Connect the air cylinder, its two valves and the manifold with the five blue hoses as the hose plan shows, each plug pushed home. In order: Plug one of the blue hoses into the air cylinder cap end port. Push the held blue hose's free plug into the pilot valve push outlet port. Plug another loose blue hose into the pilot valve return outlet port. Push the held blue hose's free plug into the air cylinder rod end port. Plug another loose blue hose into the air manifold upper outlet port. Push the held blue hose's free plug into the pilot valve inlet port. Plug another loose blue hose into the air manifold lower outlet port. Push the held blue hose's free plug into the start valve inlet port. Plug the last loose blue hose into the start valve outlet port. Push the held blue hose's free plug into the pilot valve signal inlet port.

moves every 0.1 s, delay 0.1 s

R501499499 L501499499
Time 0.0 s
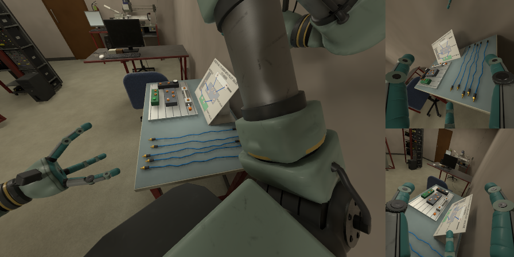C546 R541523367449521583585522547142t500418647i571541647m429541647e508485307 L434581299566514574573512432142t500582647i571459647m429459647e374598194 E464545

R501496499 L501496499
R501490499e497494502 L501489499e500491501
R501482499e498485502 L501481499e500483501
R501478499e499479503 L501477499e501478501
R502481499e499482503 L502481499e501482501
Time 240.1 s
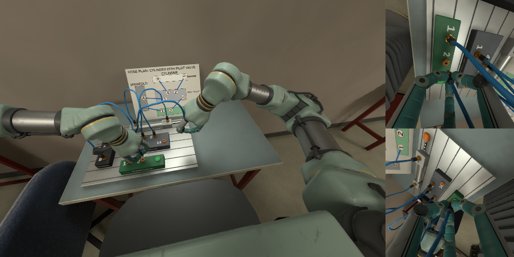C549 R491596329452587512521524405008t500489646i510506646m489507646e585569324 L447617314506597523423490563008t500512646i509495646m489493646e378543279 E490548

hold
hold
R500499499
hold
R500499499 L501499500
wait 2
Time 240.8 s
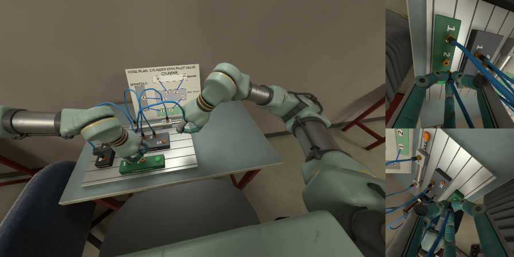C549 R491596329452587512521524405008t500489646i510506646m489507646e585570324 L447617314507597524423490562008t500512646i509495646m489493646e378543279 E490548

R501499499
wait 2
L500500498
L499501497
L497503497
R500499499 L496504497
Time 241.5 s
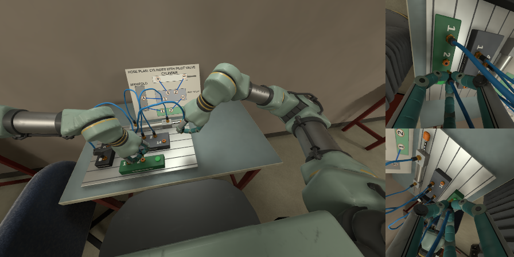C549 R491596329452587512521524405008t500489646i510506646m489507646e585570324 L447618314507597524423490562008t500512646i509495646m489493646e378544279 E490548

L496504497501500499500
L497504497
L497504497
L497504497
L498504497m517510489
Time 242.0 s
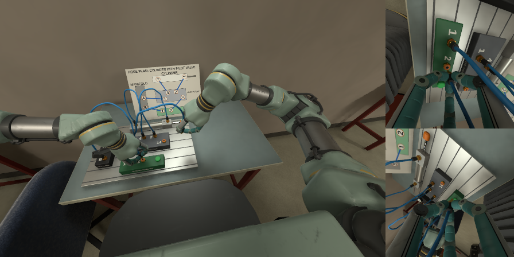C549 R491596329452587512521524405008t500489646i510506646m489507646e585570324 L445620313507597524422490562008t500512646i509495646m489493646e376546277 E490548

L500505499
L502505500
L503505501
L503505501
L502505500i482510489m518511489
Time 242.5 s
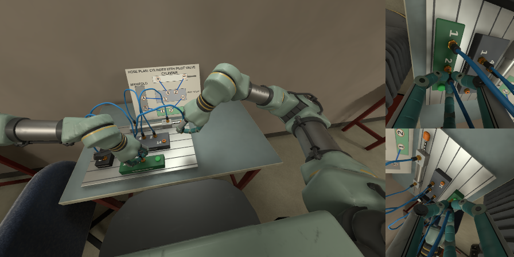C549 R491596329452587512521524405008t500489646i510506646m489507646e585570324 L445623313507597524422490562008t500512646i509495646m489493646e376548277 E490548

L501505499i482510488m518511488
L501506499t500486492i481510487m519512487
L501507499
L501508500
L500509500
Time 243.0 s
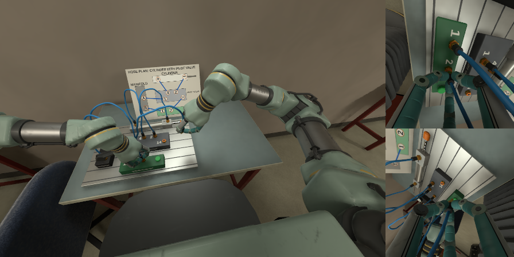C549 R491596329452587512521524405008t500489646i510506646m489507646e585570324 L445625313507597525422490562008t500512645i509495645m489493646e377549278 E490548

L500510500
L500511499
L500511499
L500511499
Rm517486487 L500499500500500500500
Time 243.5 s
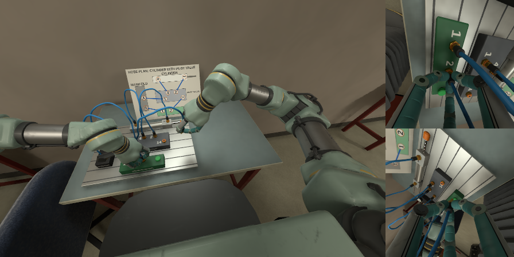C549 R491596329452587512521524405008t500489646i510506646m489507646e585570325 L445626314507597525422490562007t500513645i509496645m489494646e376551278 E490548

hold
hold
hold
hold
hold
